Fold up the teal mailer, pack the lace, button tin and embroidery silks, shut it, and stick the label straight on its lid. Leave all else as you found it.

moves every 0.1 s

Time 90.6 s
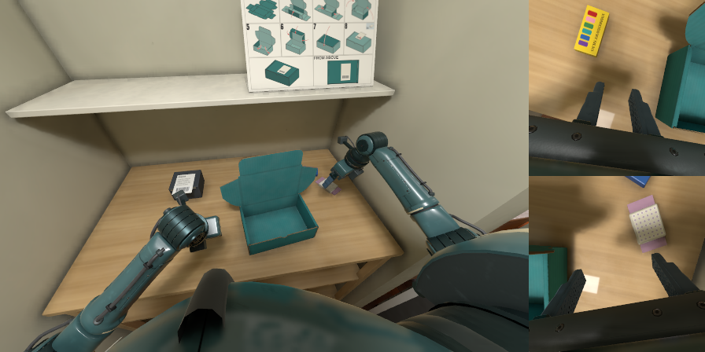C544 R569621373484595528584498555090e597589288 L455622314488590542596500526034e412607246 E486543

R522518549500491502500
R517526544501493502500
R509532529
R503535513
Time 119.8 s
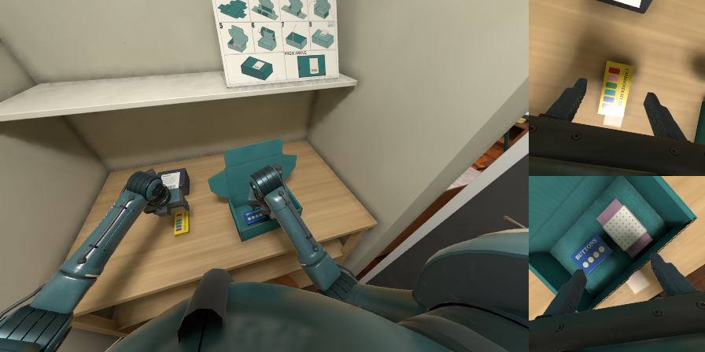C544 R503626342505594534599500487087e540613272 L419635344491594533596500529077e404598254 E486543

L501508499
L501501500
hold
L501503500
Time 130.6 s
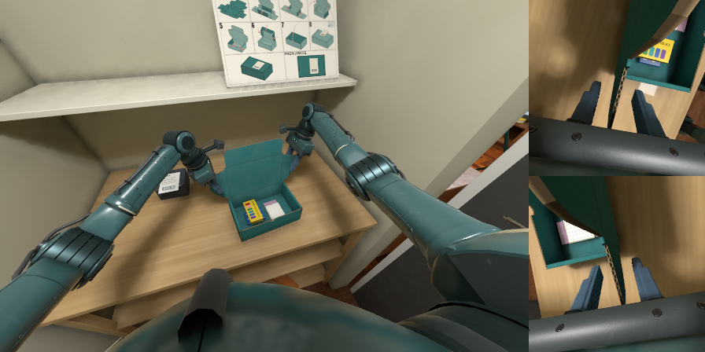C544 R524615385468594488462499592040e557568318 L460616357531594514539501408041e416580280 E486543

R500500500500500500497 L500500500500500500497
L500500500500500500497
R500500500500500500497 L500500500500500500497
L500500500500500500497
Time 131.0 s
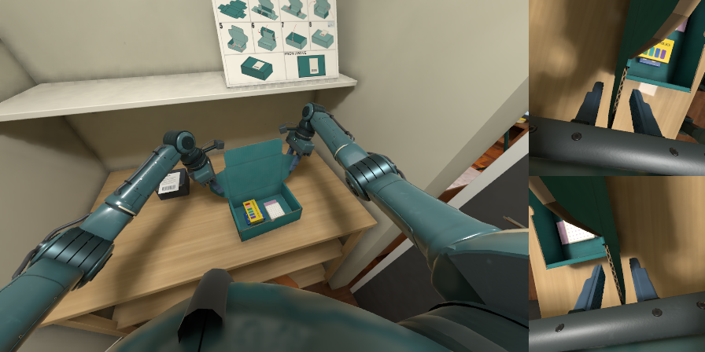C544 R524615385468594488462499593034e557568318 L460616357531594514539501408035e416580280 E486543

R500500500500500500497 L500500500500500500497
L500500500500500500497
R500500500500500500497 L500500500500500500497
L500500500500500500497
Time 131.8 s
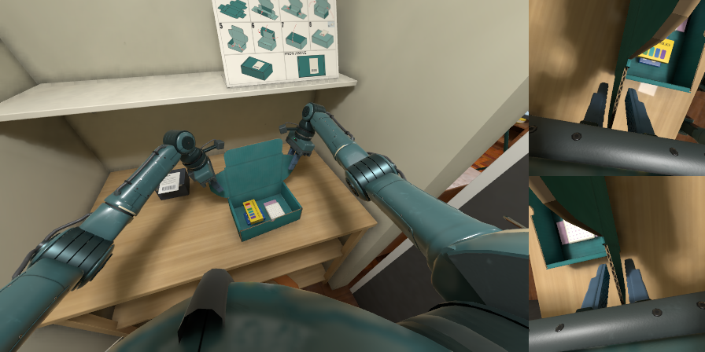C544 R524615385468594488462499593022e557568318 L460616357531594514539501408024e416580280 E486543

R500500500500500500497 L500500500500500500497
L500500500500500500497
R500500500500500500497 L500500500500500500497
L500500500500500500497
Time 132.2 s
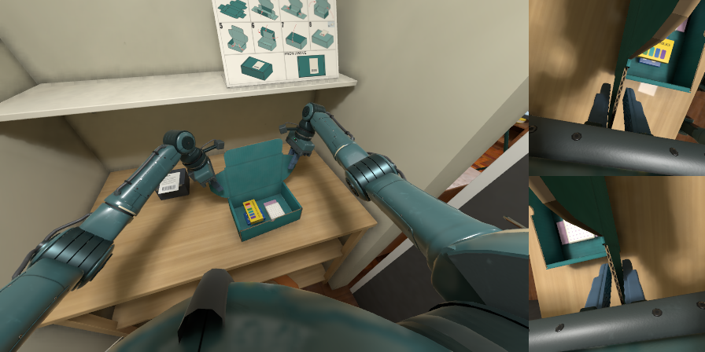C544 R524615385468594488462499593016e557568318 L460616357531594514539501408017e416580280 E486543

R500500500500500500497 L500500500500500500497
L500500500500500500497
R500500500500500500497 L500500500500500500497
L500500500500500500497
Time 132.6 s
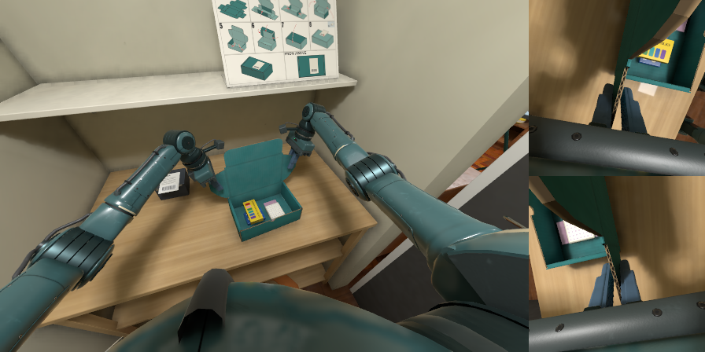C544 R524615385468594488462499593010e557568318 L460616357531594514539501408011e416580280 E486543

R500500500500500500497 L500500500500500500497
hold
R500500500500500500497 L500500500500500500497
hold
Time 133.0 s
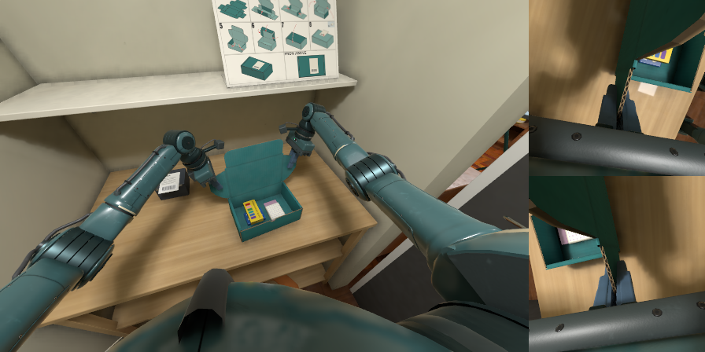C544 R524615385468594488462499592003e557568318 L460616357531594514539501408003e416580280 E486543

L500500500500500500497
hold
R500500499499501500500 L500500500501499500500
R501500498499508500507 L501500499501493500507
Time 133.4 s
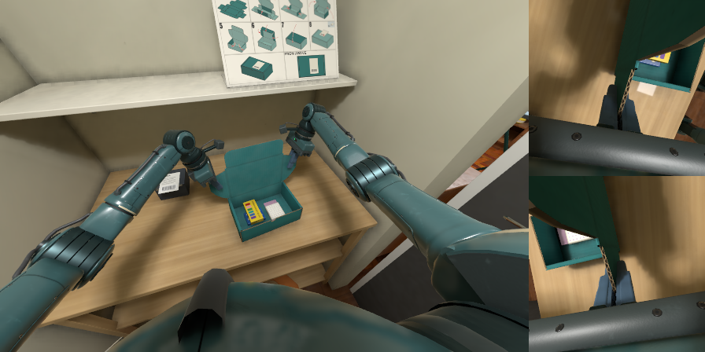C544 R524615385468594489463499593002e558569318 L460616356531594514541500409002e416580280 E486543

R502500496499516500500 L502500497501485500500
R502500494499523500500 L504500495501477500500
R501500492499527500500 L504500495501473500500
R500500492499529500500 L505500495501471500500
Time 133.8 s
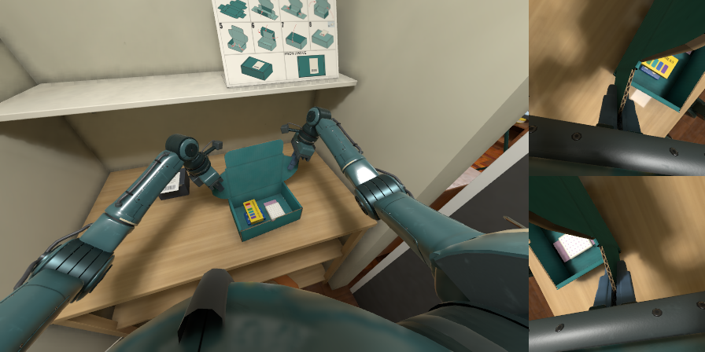C544 R525615382465594500497498600003e564578313 L461616354524594524569501427002e415585277 E486543

R499500492499530500500 L506500495501470500500
R499500492499531500500 L507500496501469500500
R498501491499531500500 L508500496502469500500
R498501490501531501500 L509501496504469501500
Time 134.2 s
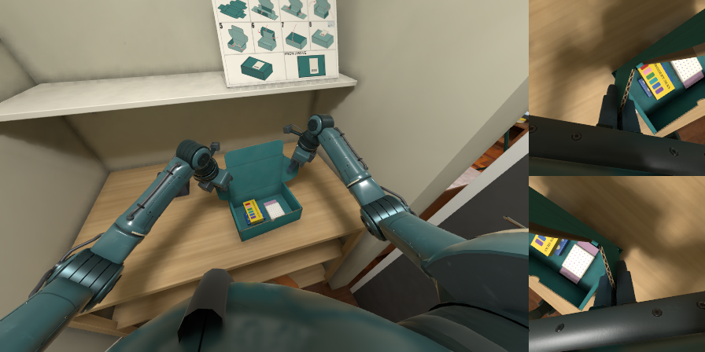C544 R524615379468593516541498591003e568588306 L464616352512594533594501465002e419589275 E486543

R497502489503531503500 L510501495507469502500
R497504488506530505500 L510503494510471502500
R497505488507529507500e499528470 L511504493512472502500e514513492
R498506487509528509500 L511505493514473502500
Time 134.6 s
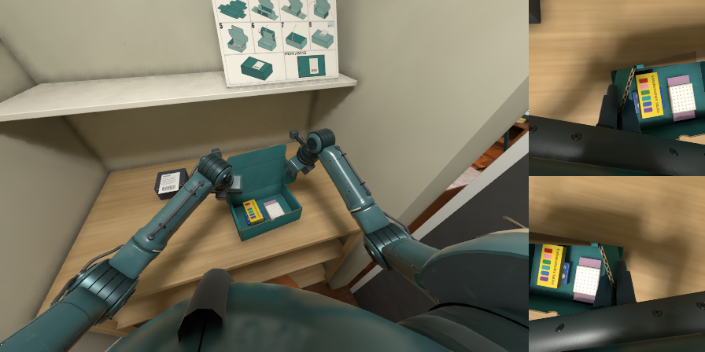C544 R523616374472588539576495565003e570599294 L468617350492588547600505508003e425595272 E486543

R498508488511526510500 L511507493517475502500
R498511488513523512500 L511509492519477502500
R499513488515520514500 L511511492521480502500
R500515488517516515500 L509513492523484503500
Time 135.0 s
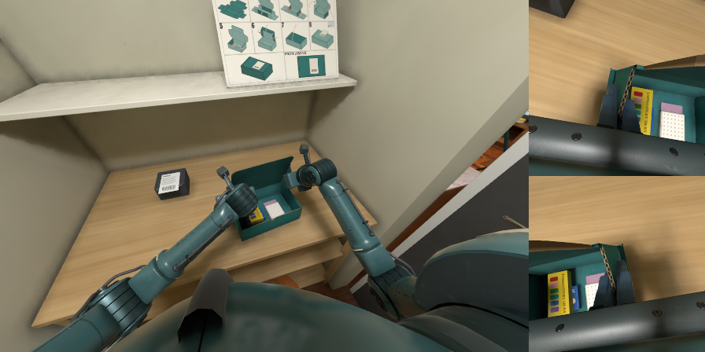C544 R523619369473571566593501537003e569611275 L473621347472571565591499540003e432602266 E486543

R501516489519512515500 L508515491524489504500
R502518491520507513500 L506516491524494507500
R503518492521503510500 L505516492522498509500e498508486
R503516494519501507500 L504514494519500508500e497505491
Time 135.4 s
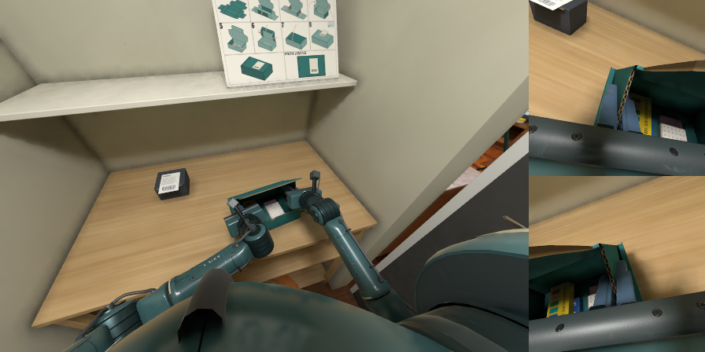C544 R523625365469545584595509531003e570616252 L474626344461545580588493546003e433607258 E486543

R502514496516501505500 L503512495516501507500
R501512498513501504500 L503510497513501506500
R501510498510501503500 L503508497511501504500
R500506499506501501500 L502505498506501502500
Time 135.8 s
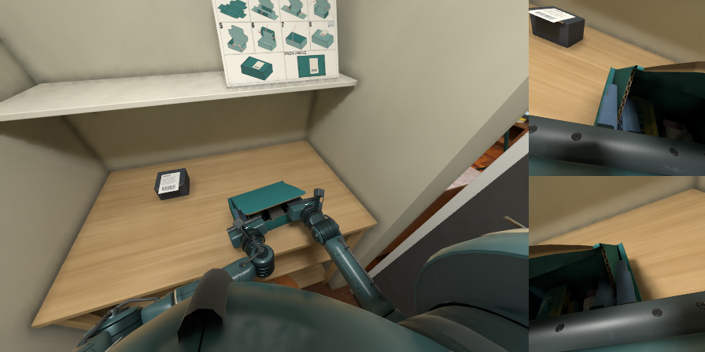C544 R524629363466524591594510533003e570616243 L475631342459524588589492544002e433609256 E486543

hold
hold
hold
L502500500500500499517
hold
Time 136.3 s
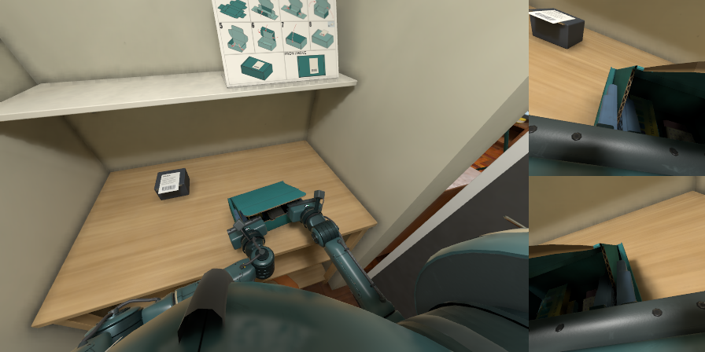C544 R524630363465522591594510533003e570616243 L475631342458522588589491544002e434609255 E486543

hold
hold
hold
hold
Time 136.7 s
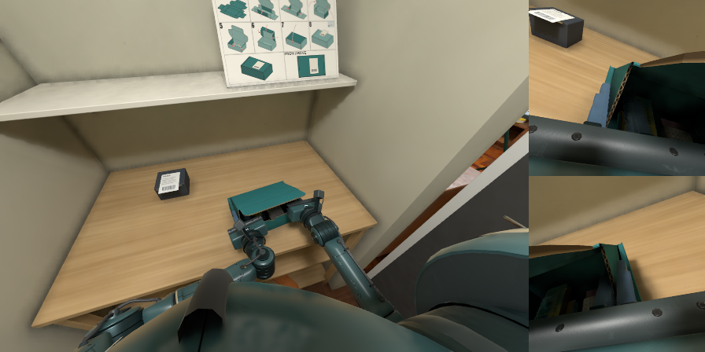C544 R524630363466522591594509533003e570616243 L476631342459522588589491544020e434609255 E486543

L502499494
L507496484
L512494474
L516492468e504505489
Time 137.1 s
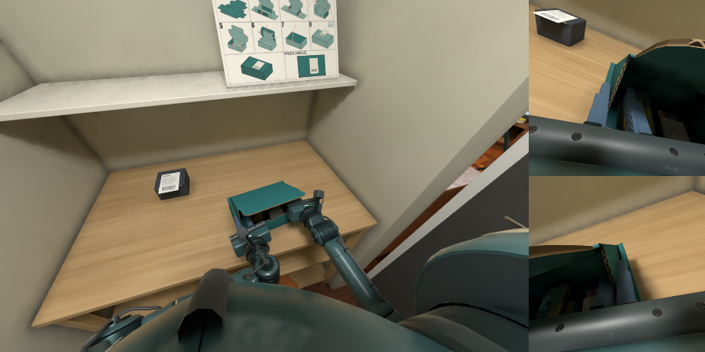C544 R524630363466522591594509533003e570616243 L479629334459522588589491544020e434610252 E486543

L504491469497501502500
L481492474492504504500
L458494484486505502500
L446494496481504497500e445489490
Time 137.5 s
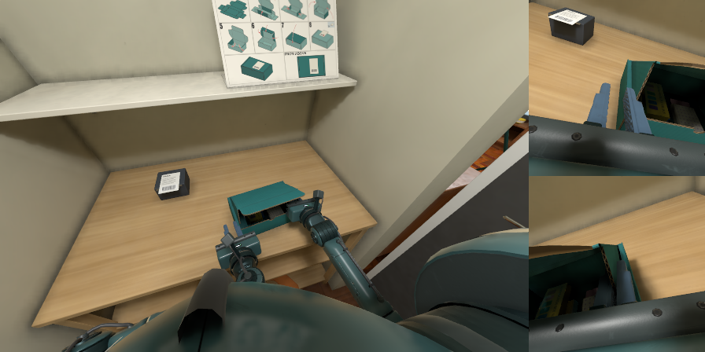C544 R524630364466522591594509533003e569617243 L469626325463535586592499539019e424611247 E486543

L448493509477502493510e454483501
L457492520473500490500e470482513
L469490529471499488500e488482526
L481489535470499487500
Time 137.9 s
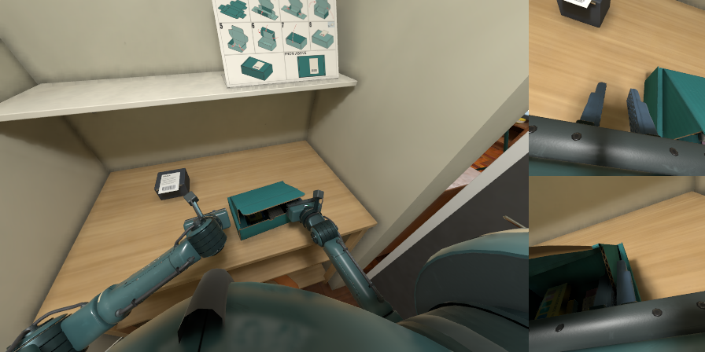C544 R524630363466522591594509533003e569617243 L452622334472570566592501538029e410604251 E486543

L493489538470499487500
L504491537471500488500
L519493536474500489500
L536496535479500491500
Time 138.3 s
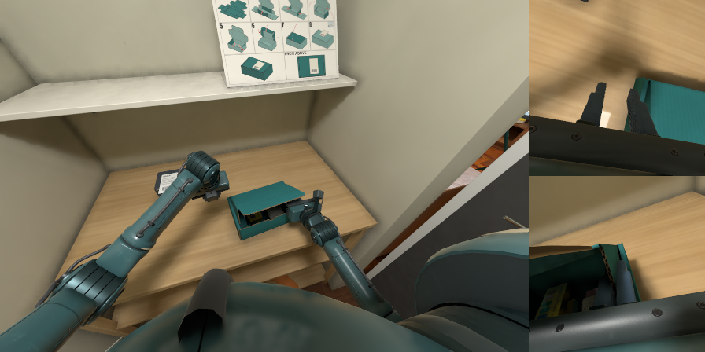C544 R524630363466522591594509533003e569617243 L457618350486593533592500538029e420594271 E486543

L544501533484500493500
L540506529487500495500
L534510526489500495500
L526513521492500496500
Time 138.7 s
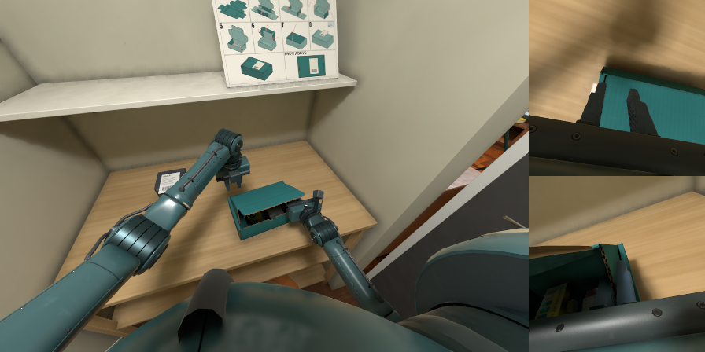C544 R524630363466522591594509533003e569617243 L473621362494599514593500538029e441579286 E486543

L518516516495500498500
R500501501499500500517 L512517514496500499500
L506520509497500499500
R500500500 L502522504
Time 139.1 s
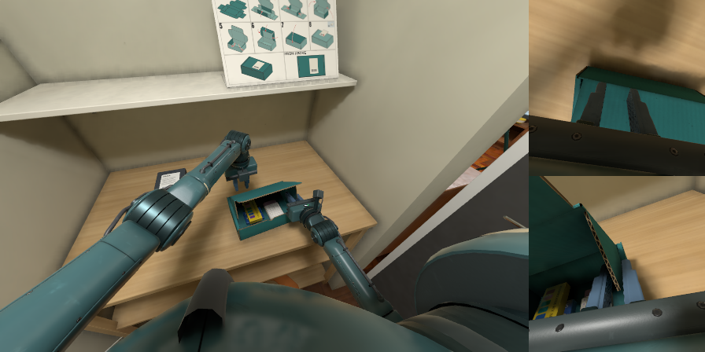C544 R524630363466523591594509533019e569617243 L477628366496600507593501538029e454567291 E486543

R503497491 L499523501
R508494481 L499520501
R512493472 L499516499
R515491467 L500506500e501499499
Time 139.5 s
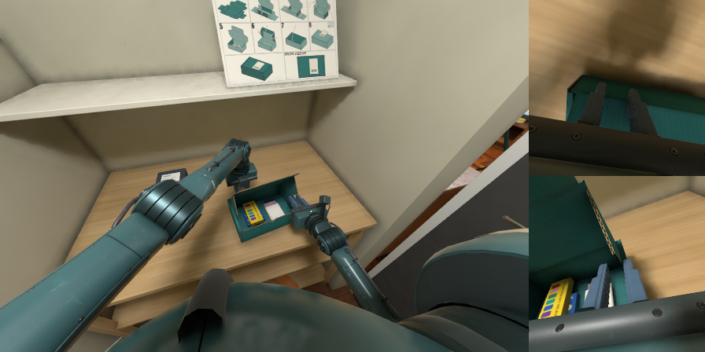C544 R527628356466523591594509533020e572615236 L477634367496600508593500538029e460562292 E486543

R525491477498498495500 Le497506498
R537490495495495490530
R542483513489495488500
R539474524482497489500
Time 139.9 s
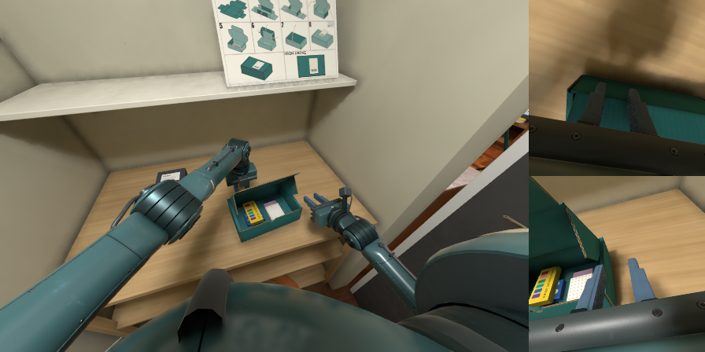C544 R542621354465538586593501537036e592607237 L477633367497600508593500538029e459562292 E486543

R525462525479498490500
R511452519479499491500
R498448511480500492500
R492449506481500492500e494480567
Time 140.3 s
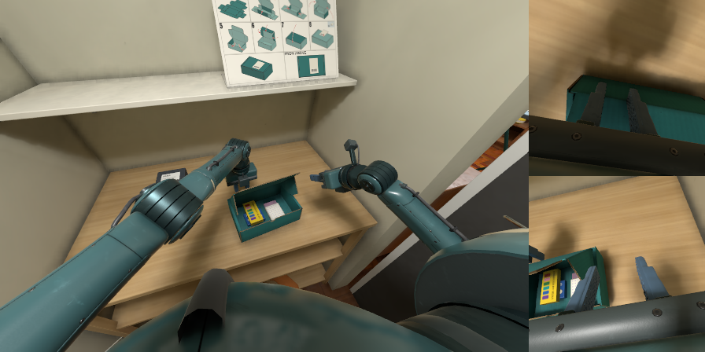C544 R546601360471565570593500538050e606595265 L477633367497600508593500538029e460561292 E486543

R480457497483500493500e480487562 Le498505499
R464467487487500495500
R452477480490500495500
R447484477492500496500
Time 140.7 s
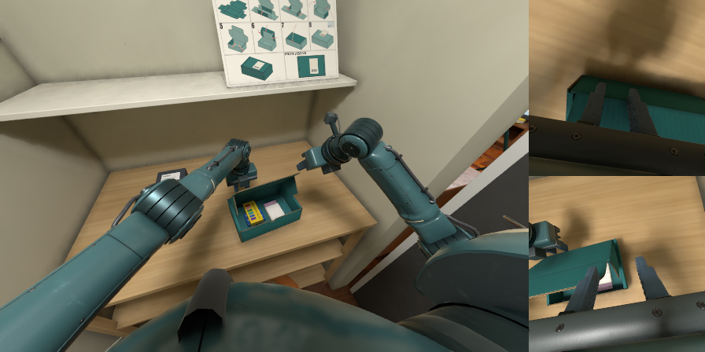C544 R530588354477579557593500537050e595591288 L478634367497600508593500538029e460561292 E486543

R456503477493500497500
R471529477493500497500
R489542476493499497500
R500545474491499498500
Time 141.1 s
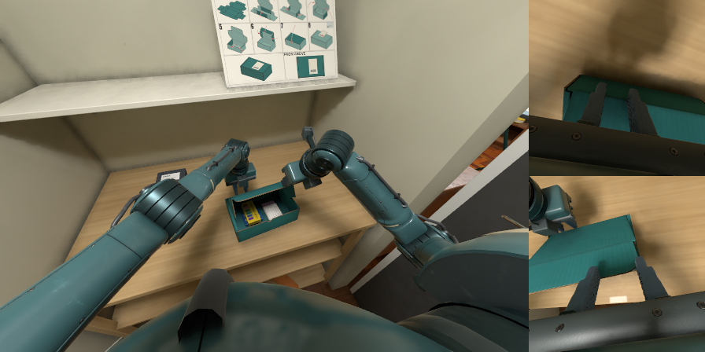C544 R521597343480585549592500538048e585594293 L476634368496599510592500538029e459561292 E486543

R504546479490500497500
R506545481490501496500
R505544482489500496500
R508543484489500496500
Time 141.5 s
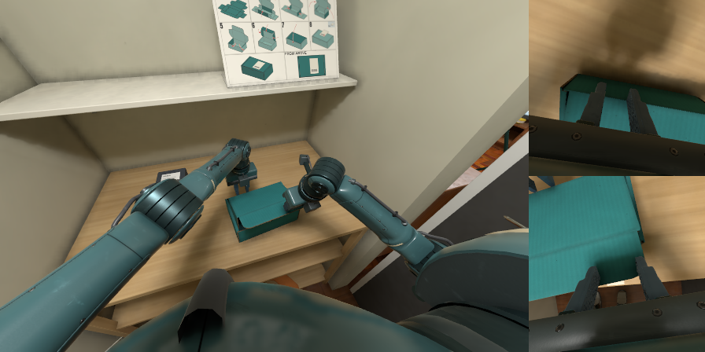C544 R523615334486593535593500538050e589599283 L478634367497600509593500538029e460561292 E486543

R506532490492499497500
R503515495
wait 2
R500500501
hold
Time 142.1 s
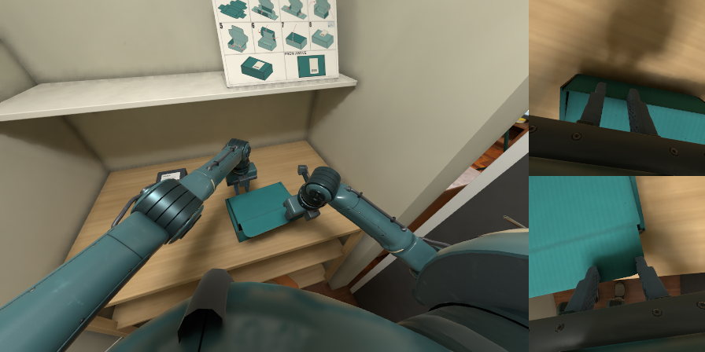C544 R524621332487594530592500538050e590600280 L477634367497600509593500538029e460561292 E486543

hold
R500501502
hold
hold
L500505497e496506498
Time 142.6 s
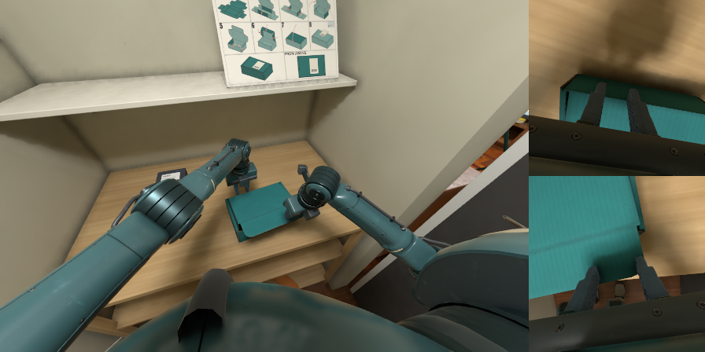C544 R524621333487594530592500538050e590600281 L477634367497600509593500538029e460561292 E486543

L499499499500500500500e491512500
L499492500e486514498
L497490495500498501500e479522496
L496496488499497501500
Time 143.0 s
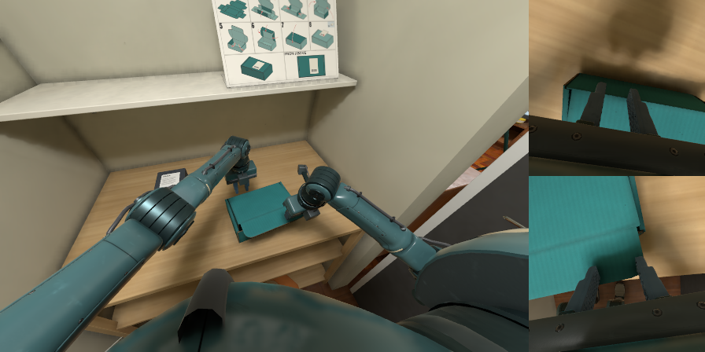C544 R524622333487594530592500538050e590600280 L477631366496599509592500539029e454567291 E486543

L496507490
L498515496
L500512499
hold
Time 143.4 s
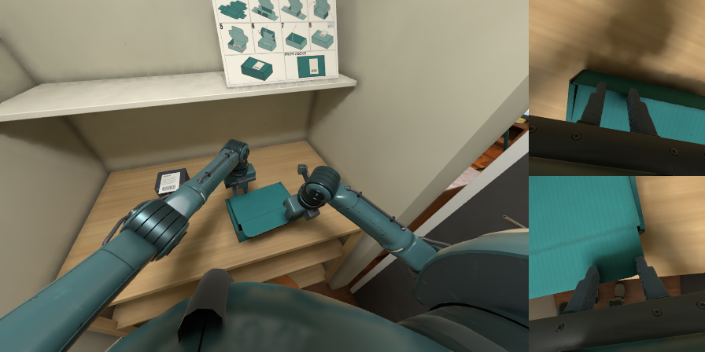C544 R524621333487594531592500538050e590600281 L476633365496599509592500540029e451572290 E486543

hold
hold
R499522496493499497500 L500510499
R498542492488498495500
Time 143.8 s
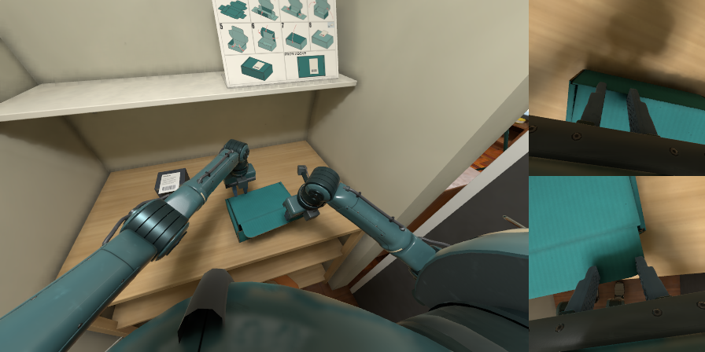C544 R524624332489596527592500539050e589600281 L476633365496600509592500540029e451572290 E486543

R498545493490498496500
R500536497
R500530498
R501529497
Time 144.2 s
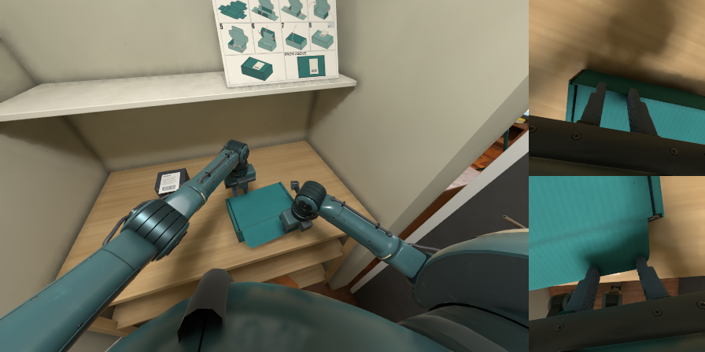C544 R524640331492598520592500540050e588603278 L476633364496600509592500540029e451572290 E486543

R501526498
R501520500
R500513500
R499505503
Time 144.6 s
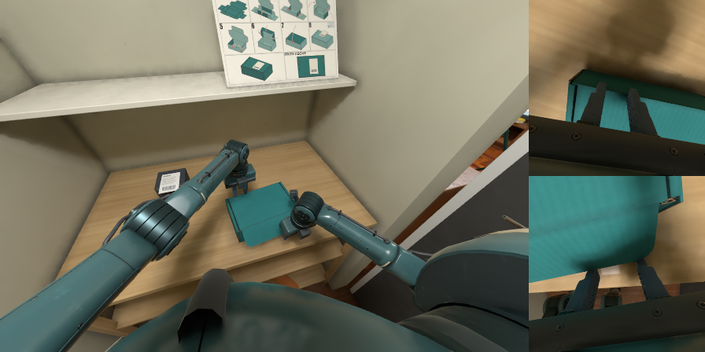C544 R524648329492598519591500540050e588604275 L476633364496600509592500540029e451572290 E486543

R497496507
R496489511
R494483514
R493478516 L501508497
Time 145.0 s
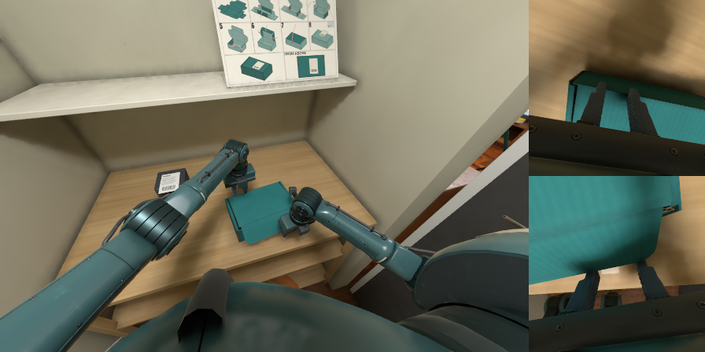C544 R523645332492598518591500541049e586603278 L476633365496599510591500540029e451572290 E486543

R493476516 L502508497
R493476515 L501507497
R493478514 L501507497
R494480513 L501507497
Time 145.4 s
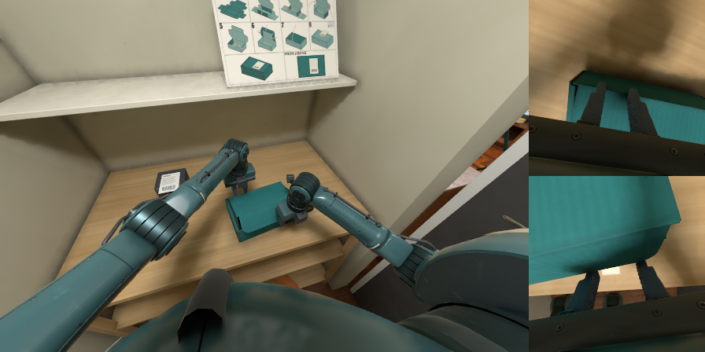C544 R521636337492598518591500540049e583602283 L476632365496599510592500540029e451572290 E486543

R496487508 L501507497
hold
hold
R498495508
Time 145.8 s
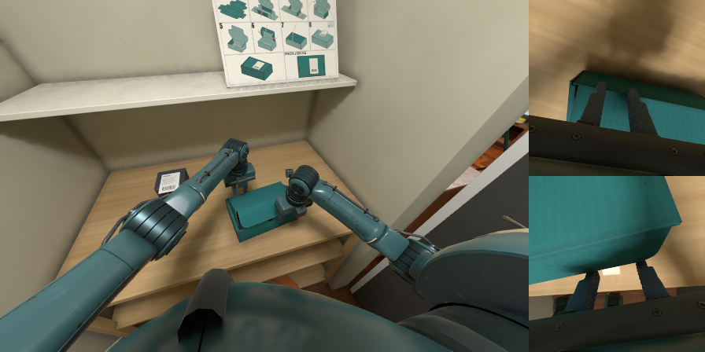C544 R520633338492598518592500540049e582601285 L476632365496599510591500540029e451572290 E486543

R497493513500499501500
R496494515
R496498513501500500500
R497501508 L501508497
